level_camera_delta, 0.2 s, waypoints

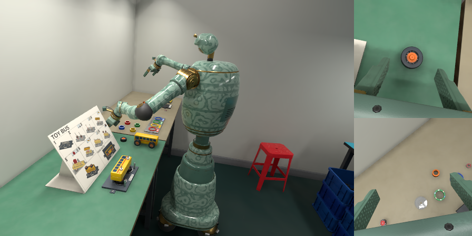R -213 393 1982, -52 77 38, 59 0 81, 110. L -408 653 1294, -55 83 8, 14 0 99, 71. Base. Camera 720, 4 37 93, 99 -12 0

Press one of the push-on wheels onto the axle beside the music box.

R500500500 L487522501 B500500500
